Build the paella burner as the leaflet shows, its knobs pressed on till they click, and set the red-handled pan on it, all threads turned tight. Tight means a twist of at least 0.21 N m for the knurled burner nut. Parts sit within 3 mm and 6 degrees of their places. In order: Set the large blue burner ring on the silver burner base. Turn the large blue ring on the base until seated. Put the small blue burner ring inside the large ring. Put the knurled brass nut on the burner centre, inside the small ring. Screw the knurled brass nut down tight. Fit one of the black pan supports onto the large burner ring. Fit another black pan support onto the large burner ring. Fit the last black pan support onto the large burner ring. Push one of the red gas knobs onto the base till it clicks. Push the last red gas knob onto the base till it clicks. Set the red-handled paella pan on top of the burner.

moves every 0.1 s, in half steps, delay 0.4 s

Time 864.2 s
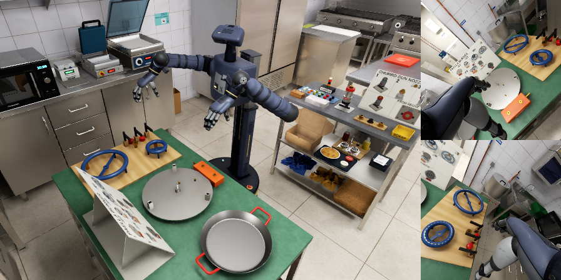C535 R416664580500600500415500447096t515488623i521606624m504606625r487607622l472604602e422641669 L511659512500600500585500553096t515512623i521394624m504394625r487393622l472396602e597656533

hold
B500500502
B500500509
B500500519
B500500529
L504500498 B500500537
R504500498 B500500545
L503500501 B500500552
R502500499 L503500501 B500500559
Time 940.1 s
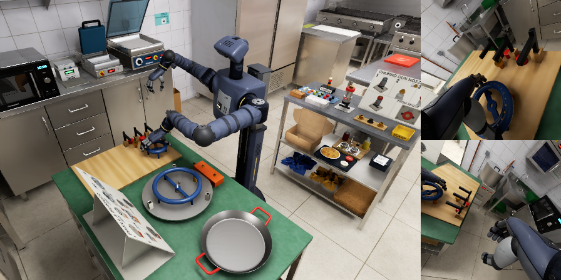C535 R419677632500600500414500449036t515522624i521572625m504573626r487573622l472575610e467668709 L429725547500600500597500523096t515529613i521378613m504379616r488379612l472382592e497660486

Li500507504m500506503r500505503l500505503
Li500499500m500505503r500504503l500504503
Lm500504503r500504503l500506504
Lm500504502r500505503l500504503
Lm500505501r500506502l500504503
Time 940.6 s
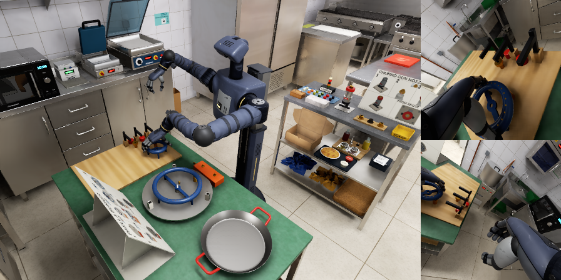C535 R419677632500600500414500449036t515522624i521572625m504573626r487573622l472575610e467668709 L428725547500600500597500523096t515532612i521384618m504386621r488385617l472389598e497660486

Lm500505501r500506501l500503502
Lm500504501r500501500l500503502
Lm500506501r500498500l500501500
Lt500494503i500505502m500503500r500502501l500498499
Lt500487507i500510504m500505501
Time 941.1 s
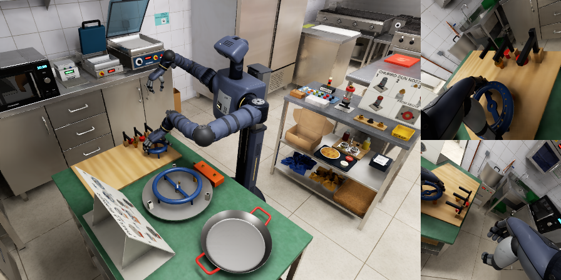C535 R419677632500600500414500449036t515522624i521572625m504573626r487573622l472575610e467668709 L428725547500600500597500523096t515532612i521383618m504394625r488393621l472398603e497660486

Lt500481510i500513505m500507501
Lt500484507m500509501r500503501
Lt500484505i500512505m500513500r500504501l500503502
Lt499486504i499513505m501514500
Lt498487503i499515505
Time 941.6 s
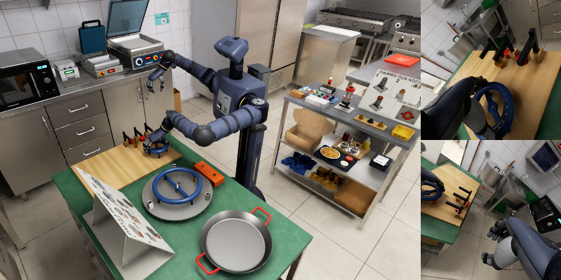C535 R419677632500600500414500449036t515522624i521572625m504573626r487573622l472575610e467668709 L429725547500600500597500523096t515526616i521389620m504396625r488395622l472397603e497660486

L498500499t497488503
L498488499e498484499
L498472499t495489503r501504501
L499454502
L502446501t495490502m501515500r501505501
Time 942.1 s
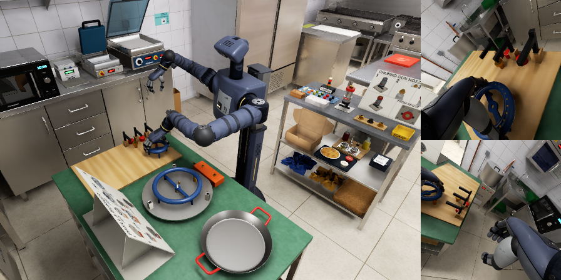C535 R419677632500600500414500449036t515522624i521572625m504573626r487573622l472575610e467668709 L429724547500600500597500523096t517521619i521388621m504397625r487396622l472400605e497660486

L501452498
L500466500t495491502
L500482500
hold
hold
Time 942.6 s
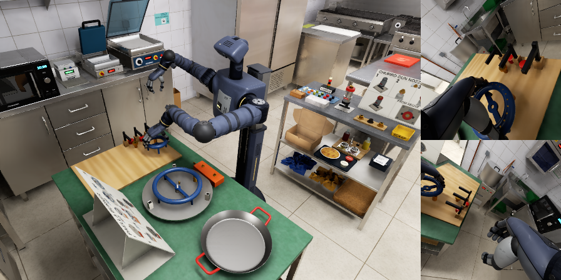C535 R419677632500600500414500449036t515522624i521572625m504573626r487573622l472575610e467668709 L428715547500600500597500523096t516521618i521389621m504397625r487396622l472400605e497655486

L512494477500504500500
L523488453500508500500e539492458
L535482430502510501500e560486443
L541480417502510501500e577486434
L543478414503512499500t497490503m501514501r501505501e585490437
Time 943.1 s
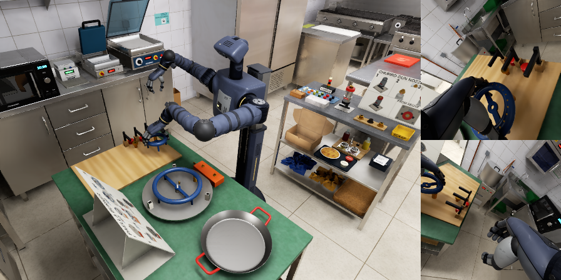C535 R419677632500600500414500449036t515522624i521572625m504573626r487573622l472575610e467668709 L429712546500600500598500522096t515522618i522390622m504398625r488397622l472400605e499653484

L542478415503512499500e588494443
L542478415500512500500e591492450
L543478414500512500500e594494456
L543478414503512499500e594498464
L542480415503512499500e596498469
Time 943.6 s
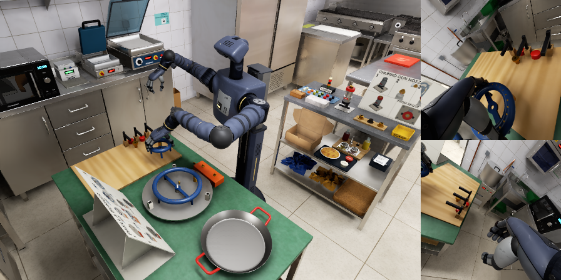C535 R419677632500600500414500449036t515522624i521572625m504573626r487573622l472575610e467668709 L438708527500600501599500513096t515522618i522390622m504398626r488397622l472400605e514650470

L542480415500512500500e588500478
L542478415500512500500e588504483
L542478415502512501500e581502490
L543480414501512498500
L543488414501512498500
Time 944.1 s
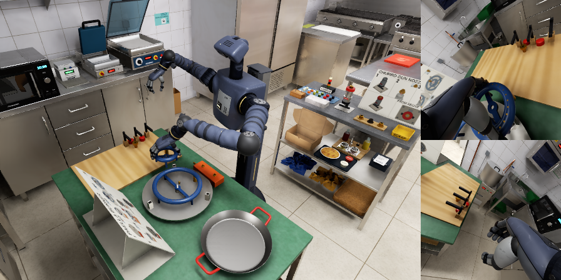C535 R419677632500600500414500449036t515522624i521572625m504573626r487573622l472575610e467668709 L450703503499600503600500501096t516522618i522390622m504398626r488397622l472400605e540649459

L541500417500512500500
L533534434500510500500
L521560454500506500500
L511566478t498489503i498513504r500505501
L504552493500502500500
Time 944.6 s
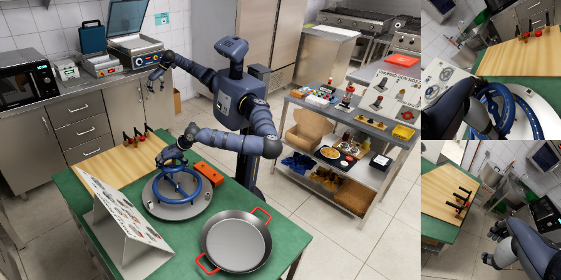C535 R419677632500600500414500449036t515522624i521572625m504573626r487573622l472575610e467668709 L462699478500600504599501489096t515522618i522390622m504398626r488397622l472400605e565652456

L500528500
hold
hold
hold
hold
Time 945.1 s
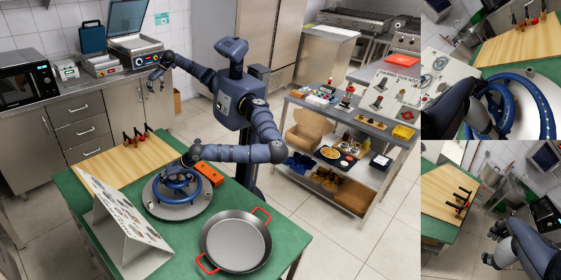C535 R419677632500600500414500449036t515522624i521572625m504573626r487573622l472575610e467668709 L465713471500600504599501485096t516522618i521390622m504398626r487398622l472400605e568657456

hold
L501496503
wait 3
L502500501
L502504501e502494501
L503508499
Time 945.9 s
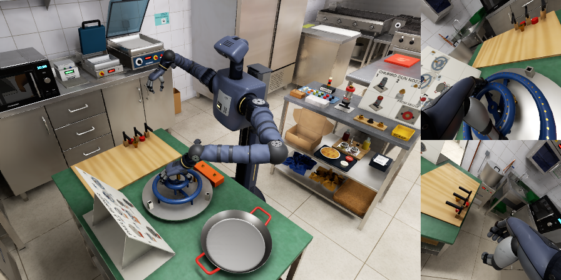C535 R419677632500600500414500449036t515522624i521572625m504573626r487573622l472575610e467668709 L465713472500600504599501485096t517522618i521390622m504398626r487398622l472400605e568657456

L502508501499500502500
L503510502
L502510501t496489503i498514504r502505501
L500510500
L500510500
L502508501
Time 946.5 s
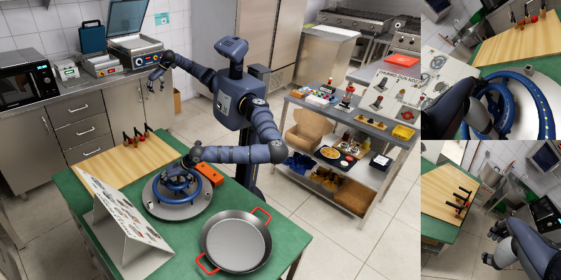C535 R419677632500600500414500449036t515522624i521572625m504573626r487573622l472575610e467668709 L466715472499600504599501485096t517522618i521390622m504398626r487398622l472400605e568657456

L502508501
L500508500
L500508500
L500508500
L500510500
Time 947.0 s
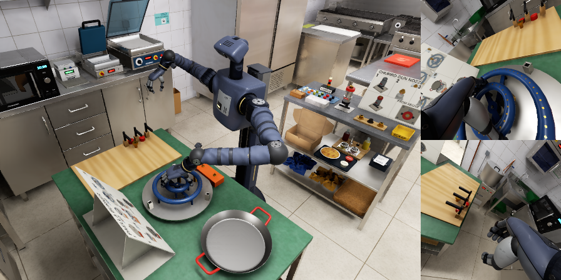C535 R419677632500600500414500449036t515522624i521572625m504573626r487573622l472575610e467668709 L466718472499600504599501486096t516522618i521390622m504398626r488398622l472400605e568658456

hold
L502500501
hold
hold
L500502500t496490504i499512504m502512501r501504501
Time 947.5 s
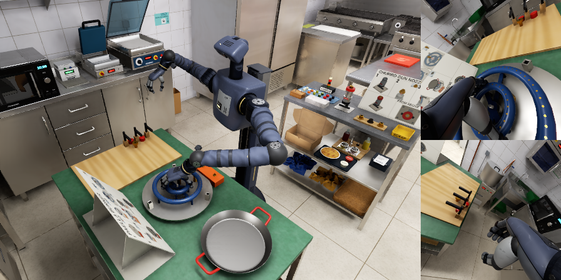C535 R419677632500600500414500449036t515522624i521572625m504573626r487573622l472575610e467668709 L466721472499600504599501486096t516522618i521390622m504398626r488398622l472400605e568659456

Lt499496502i500505502m501505501r500502500
Lt500500499i500499500m500499500r500499500
Lt499500499i500498499m500498500r500498500l500498499
Lt500502498i499498498m500497499r500497499l500497499
Lt499503498i499498498m500496499r500496499l500496498
Lt497509493i499490492m500483489r500481488l500488491
Lt497508493i500490493m500484490r500483490l499483487
Lt498505493i500493495m500487491r500489492
Lr500496497
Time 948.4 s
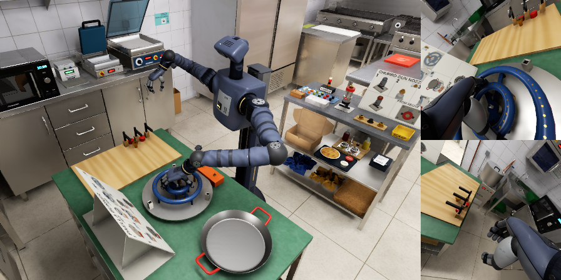C535 R419677632500600500414500449036t515522624i521572625m504573626r487573622l472575610e467668709 L466721472499600504599501486096t517525616i521387620m504395626r487395622l472398604e568659456

L500498500l499497497
L500478500
L500454500l500499499
L500426500t500499502
L500410500t501497505
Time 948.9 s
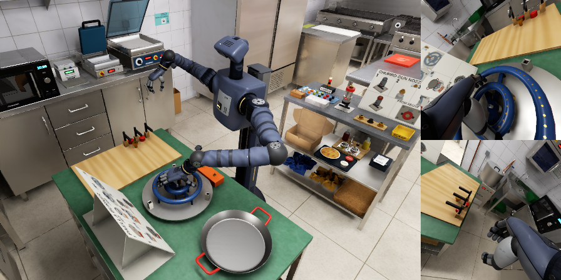C535 R419677632500600500414500449036t515522624i521572625m504573626r487573622l472575610e467668709 L466721472499600504599501486096t514535606i521377613m504377614r487377611l471381591e568659456

L500416500e502474501
L500438500e502476501
L500466500t500498501
L500488500
L500498500t500499501
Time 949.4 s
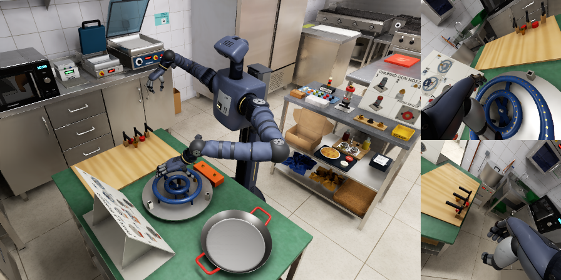C535 R419677632500600500414500449036t515522624i521572625m504573626r487573622l472575610e467668709 L466702472499600504599502486096t515532611i521377613m504377614r487377611l471380590e569654457

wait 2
Lt500499501i501501502
Lt500495504i502506506m501504503r500515505l500505504
Lt501489507i502514510m502509507r500556501l502529516
Lt500485508i502513508m502514509r502578473l506566506
Lt502488507i501512506m502513508r502562454l507573473
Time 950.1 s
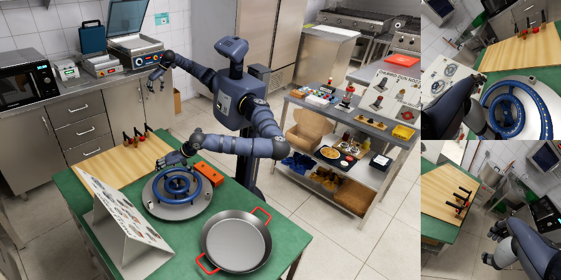C535 R419677632500600500414500449036t515522624i521572625m504573626r487573622l472575610e467668709 L466698472499600504599501486096t515530613i521377613m504377614r487377611l471380590e569652457

Ll505549457
Lt500497501r501505482l502515467
Ll501500486
L499500502t498493502i500502501m500503500r501500495l501499494
L487500518497504501500t499484502i500510501m500511500
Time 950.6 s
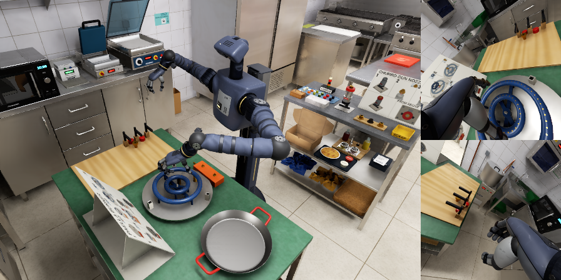C535 R419677632500600500414500449036t515522624i521572625m504573626r487573622l472575610e467668709 L466698472499600504599501486096t516515622i523391623m506390623r489455589l476446597e569652457

L468502541495508504500t499483501i500511501m500512500
L445506567494510506500i500512500m500512500
L430508589491514506500t500491500i500511500m500512500
L423508601489518510500t500486500i500511500m500512500e408488505
L421508604489518510500t500486500i500511500m500512500e398488514
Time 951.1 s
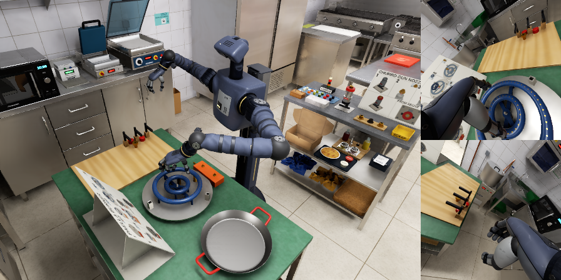C535 R419677632500600500414500449036t515522624i521572625m504573626r487573622l472575610e467668709 L464698474498600502599502484086t515502625i523401626m506401625r490460567l479461560e566652456

L421506604489516510500i500511500m500512500e397492520
L420508601489516510500t500498500i500506500m500505500e391496530
L420508601489518510500t500499500i500505500m500505500e393496538
L422508602491518511500t500498500m500502500r500500499e395502546
L422508602491518511500t501500500e401506552
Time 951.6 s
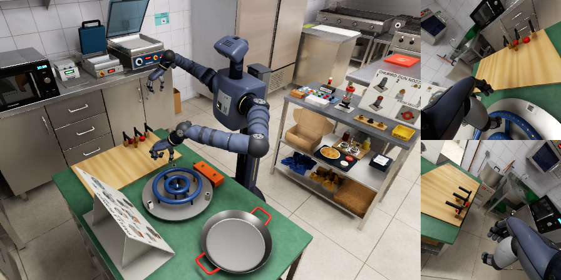C535 R419677632500600500414500449036t515522624i521572625m504573626r487573622l472575610e467668709 L446700496492600495595506471052t515484625i523417626m506417625r490460566l479461559e546650458

L422508602491518511500t501495499i500504499m500503499e402504562
L420508601489518510500t500500499i500501500m500501500e407506570
L420508601489518510500t499500500e411510577
L421508600491516511500e421512581
L424508595491516511500t500501501e431508584
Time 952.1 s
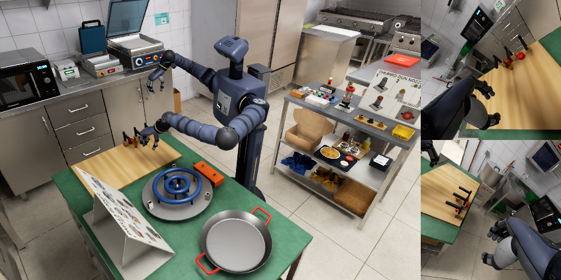C535 R419677632500600500414500449036t515522624i521572625m504573626r487573622l472575610e467668709 L424702524482598488588511455039t515480625i523425626m506426625r490460566l479461559e517650469

L440506576492514509500
L458502554493510508500
L476500528
hold
hold
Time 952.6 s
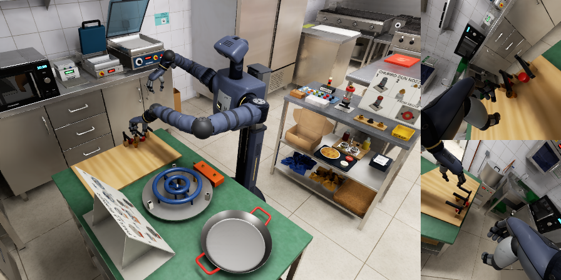C535 R419677632500600500414500449036t515522624i521572625m504573626r487573622l472575610e467668709 L402704551472595483579513440038t515480624i523426626m506427625r490460566l479461559e493652491

hold
hold
hold
L500520500
L500540500
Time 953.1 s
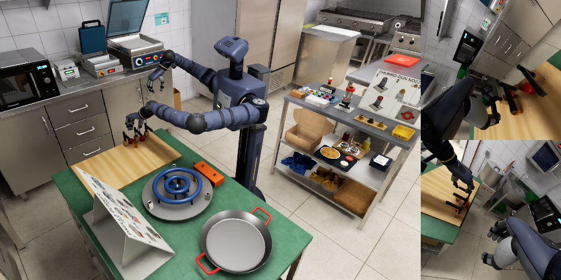C535 R419677632500600500414500449036t515522624i521572625m504573626r487573622l472575610e467668709 L396705559468593482576513436038t515480625i523426626m506427625r490460566l479461559e488653498

L500550500
L498550499
L500548500
L501546498e502522501
L501542498e502520501
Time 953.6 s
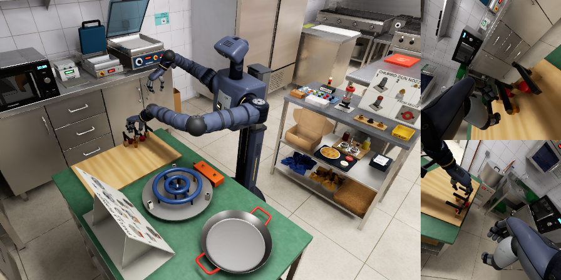C535 R419677632500600500414500449036t515522624i521572625m504573626r487573622l472575610e467668709 L396710559468593482576514436038t515480625i523426626m506427625r490460566l479461559e488656499

L500536500502500501500e502520501
L500522500
Li501501500
hold
Lt500495500i501505500m500504500
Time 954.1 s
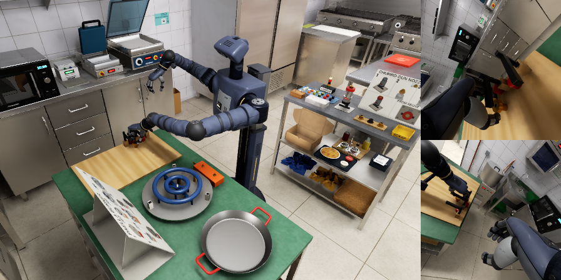C535 R419677632500600500414500449036t515522624i521572625m504573626r487573622l472575610e467669709 L396723558468593482576514436038t515480625i523426626m506427625r490460566l479461559e488664500

Lt500494500i500506500m500505500
Lt500494500i500506500m500505500
Lt500494500i500506500m500505500
Lt500500499i500506500m500505500
Li500501499m500505500
Lt500494499i500503499m500501500
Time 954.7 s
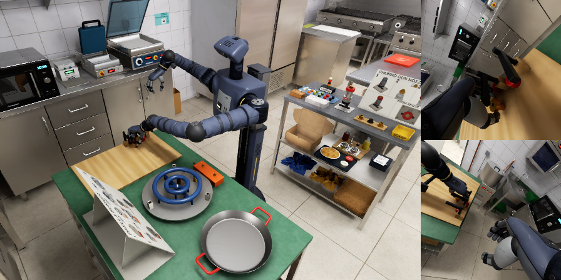C535 R419677632500600500414500449036t515522624i521572625m504573626r487573622l472575610e467668709 L395724558468593483576515437030t515476625i523430626m506430625r490460566l479461559e488664500

Lt501487498i500504499m500501499r500500498l500500498
Lt501483497i500507499m500503498r500500497
Li500508498m500505497l501500497
Li499509498m500506498r500500497
Lr500500497l501499498
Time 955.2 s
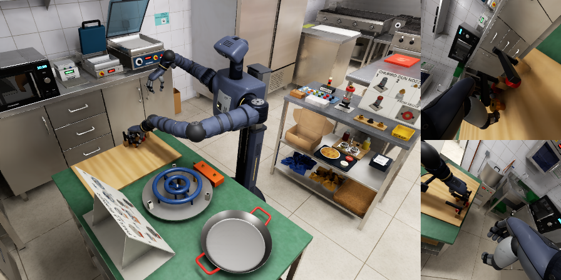C535 R419677632500600500414500449036t515522624i521572625m504573626r487573622l472575610e467668709 L395724558468593483576514437026t515475624i523433625m506434626r490460566l479461559e488664500

L504498505t503487496l500500498
L504480505r500500497l500500498
L504460505
L504436505i499510497r500499497l500499498
L502424501t501491498i499508498m500503499l500499498
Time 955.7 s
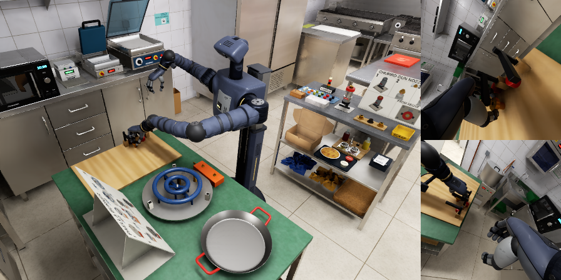C535 R419677632500600500414500449036t515522624i521572625m504573626r487573622l472575610e467668709 L395724558468593483576514437023t514472625i524433626m506435625r490460562l479461556e488664500

L501420498t501490498l500499498e502448497
L499424497t501488497r499499499
L500438500t502486497i499508498m500504499r499499499l500499499
L502456501i499509498m500504498
L500476500r500499499l500499499
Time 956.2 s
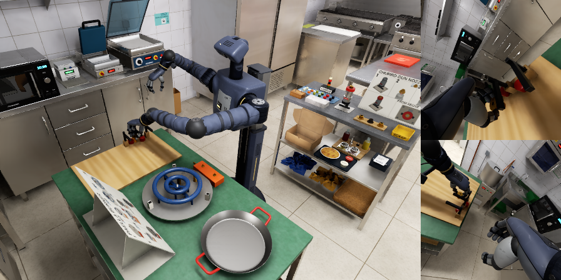C535 R419677632500600500414500449036t515522624i521572625m504573626r487573622l472575610e467668709 L396712559468593483576514436023t515472624i524433626m506435625r491459558l479460553e488658498

L500492500
Lt502486496r500499499
hold
L504500498
L518500478500496500500
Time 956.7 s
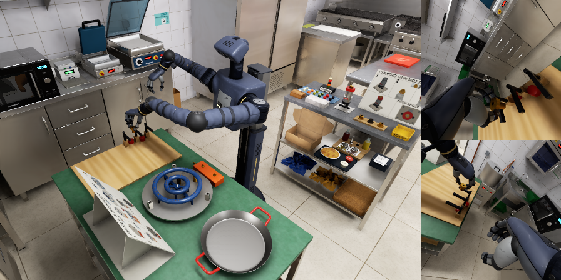C535 R419677632500600500414500449036t515522624i521572625m504573626r487573622l472575610e467668709 L396698559468593483576514436023t515472625i524433626m507435625r490458556l478458551e489650498

L535500453500492500500i498511497m500502500
L554500430500486500500e546490435
L569502413500484500500e560492424
L575502407500482500500e571494421
L576504406502482501500e578498425
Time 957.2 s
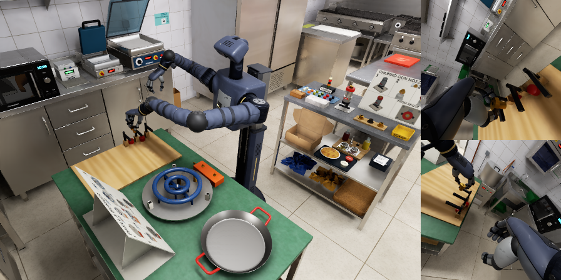C535 R419677632500600500414500449036t515522624i521572625m504573626r487573622l472575610e467668709 L397698557468593482576514437022t515471624i525432626m506437624r490457556l478458551e490649496

L576504406500480500500e581502432
L576504406500480500500e588502436
L575502407500482500500e590500444
L575502407500482500500e593504451
L574504404500480500500t503487497m500501500e600508455
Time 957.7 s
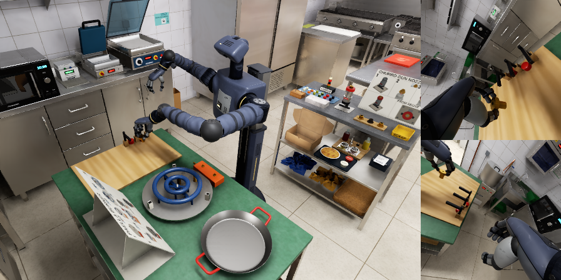C535 R419677632500600500414500449036t515522624i521572625m504573626r487573622l472575610e467668709 L415699535470593478585516449022t515471624i525432626m506437624r490457556l478458551e507648476

L574504404500480500500e602506463
L575504407500482500500e604508471
L575502407500482500500e606504480
L575502407500482500500
L573502406500482500500
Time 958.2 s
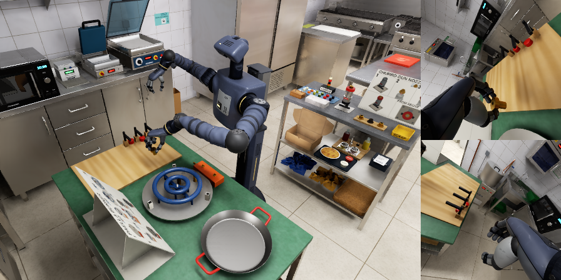C535 R419677632500600500414500449036t515522624i521572625m504573626r487573622l472575610e467668709 L435700509473592473592517465022t515471624i525432626m506437624r490457556l478458551e532650461

L572504408500482500500
L567510416500482500500
L546524444498488499500t504487496i497512496
L522534471498494499500
L505526491
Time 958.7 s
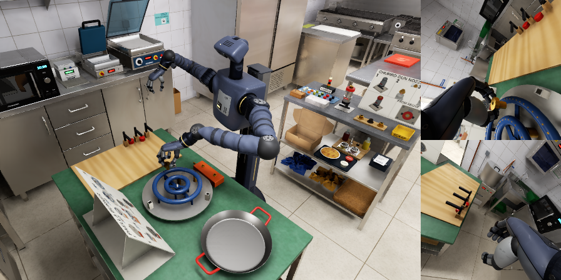C535 R419677632500600500414500449036t515522624i521572625m504573626r487573622l472575610e467668709 L456701483477592469597518481022t515471625i525432626m506437624r490457556l478458551e562652456

hold
hold
hold
L503500502487500502500t501487496m500499500
L504502505474498505500
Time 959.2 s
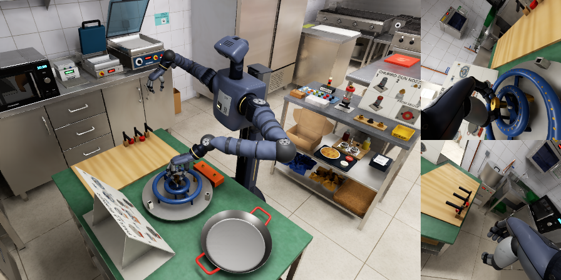C535 R419677632500600500414500449036t515522624i521572625m504573626r487573622l472575610e467668709 L467706470480592467598518490022t517472624i523432626m506438624r490457556l478458551e576656458

L505504508473498507500
L503502507478500505500
L502500504486500503500
hold
hold
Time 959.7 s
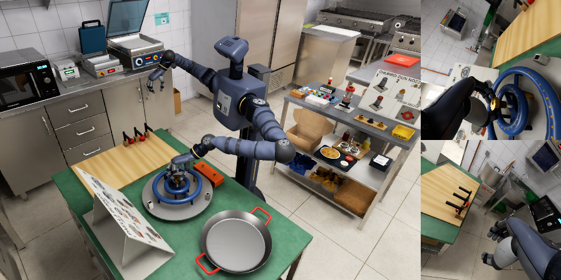C535 R419677632500600500414500449036t515522624i521572625m504573626r487573622l472575610e467668709 L467707470478587455598519489022t516472624i523432626m506437624r490457556l478458551e575657457

hold
L500502500
L500506500
L500510500502500501500
L500512500502502504500e502500501
L500512500e503498499
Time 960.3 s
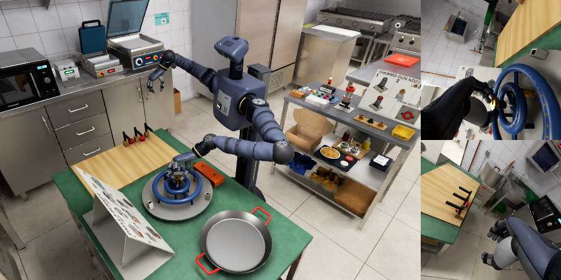C535 R419677632500600500414500449036t515522624i521572625m504573626r487573622l472575610e467668709 L467707470476582448597520488022t516472624i523432626m506437624r490457556l478458551e574658457

L500510500
L502510501
L502510501
L500510500
L500506500
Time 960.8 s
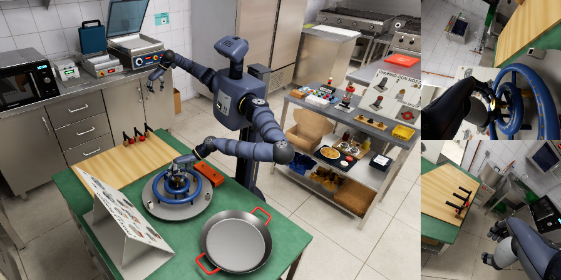C535 R419677632500600500414500449036t515522624i521572625m504573626r487573622l472575610e467668709 L467710470475582449597522487022t516472624i523432626m506437624r490457556l478458551e574658457

Lt501487497m500499502
hold
hold
L500500500500500500500
hold
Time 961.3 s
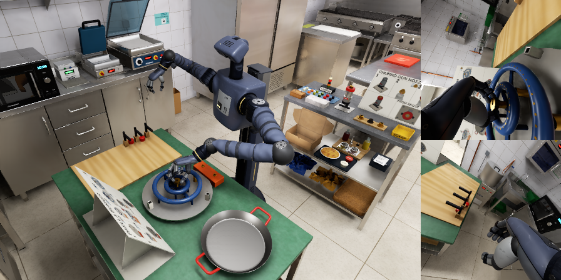C535 R419677632500600500414500449036t515522624i521572625m504573626r487573622l472575610e467668709 L467711471474582449597522487022t515472624i523432626m506437624r490457556l478458551e574659457

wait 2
Lt501488497
Lt501494499i499506499m500499500
Lt500501500i500499500m500499500
Lt500502500i500498500m500498500
Lt500503500i500497500m500497501
Lt500504500i500497500m500495501
Lt500505500i500496500m500492501r500501502l500501502
Li500499500r500501503l500501503
L500500500r500502507l501502506
Lr500501506l500501504
Ll500500503
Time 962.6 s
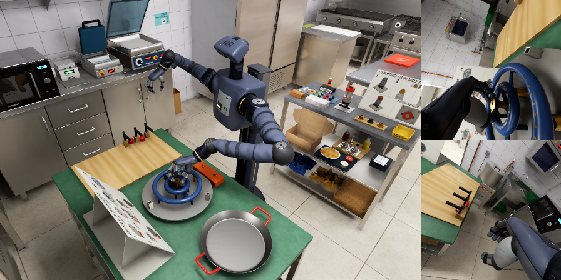C535 R419677632500600500414500449036t515522624i521572625m504573626r487573622l472575610e467668709 L467711471474582449597522487028t515475624i523429626m506435625r490457556l478458551e574659457

L498502499504492500500r500500502l500500502
L498502499511478502500r500500502
L498502499519462504500r500500502
L496500500525448506500r500500502l501500501
L494498499527442505500
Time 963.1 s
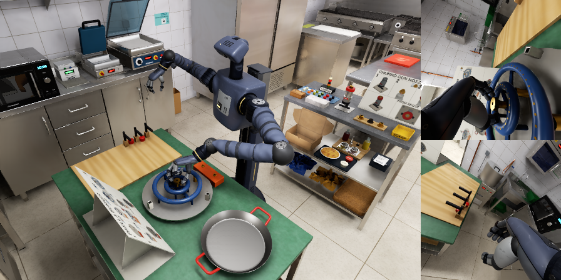C535 R419677632500600500414500449036t515522624i521572625m504573626r487573622l472575610e467668709 L467712471475582449597522488036t515479624i523428626m506428625r490459563l478460557e574659457

L495500497527438505500e439498496
L496500495529438506500l500501501
L497498498528438508500
L498498496527438505500
L498498496527438505500
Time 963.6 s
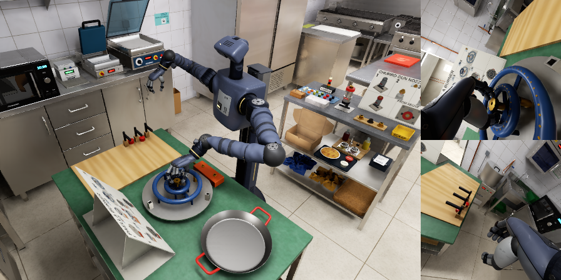C535 R419677632500600500414500449036t515522624i521572625m504573626r487573622l472575610e467668709 L467712471489590459593524527036t515479624i523428626m506428625r490460566l479460559e564661456

L498500496527440505500e460500504
L499500497527442505500
L499498497523452505500
L501500498514466504500
L501500498508480502500
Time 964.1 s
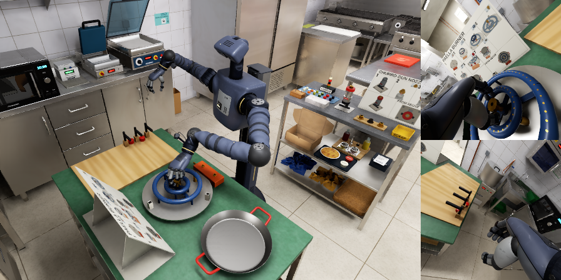C535 R419677632500600500414500449036t515522624i521572625m504573626r487573622l472575610e467668709 L467712470501598482559514579036t515479624i523428626m506428625r490460566l479461559e550662457

hold
hold
Lt500499500i500502500m501501500
L500498500500504500500t500495500i500506500m501505500
L499494502500508500500i500507500m500505500
